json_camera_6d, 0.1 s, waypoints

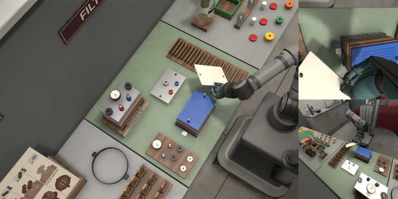R 296 -69 1366, -24 -62 75, -28 78 56, 0, tips 14 39 102, 18 51 106, 3 49 106. Base. Camera 2215, -8 -38 -92
{"arm": {"position": [0.296, -0.069, 1.366], "rotation": [0.929, 0.081, 0.361, -0.285, 0.779, 0.559], "gripper": 0.000, "thumb": [0.014, 0.039, 0.102], "index": [0.018, 0.051, 0.106], "middle": [0.003, 0.049, 0.106]}, "base": [0.000, 0.000, 0.000]}

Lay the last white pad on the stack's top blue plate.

{"arm": {"position": [0.256, -0.007, 1.333], "rotation": [0.790, -0.567, 0.235, 0.175, 0.575, 0.800], "gripper": 0.000, "thumb": [0.015, 0.051, 0.096], "index": [0.018, 0.044, 0.103], "middle": [0.004, 0.043, 0.103]}, "base": [0.000, 0.000, 0.000]}
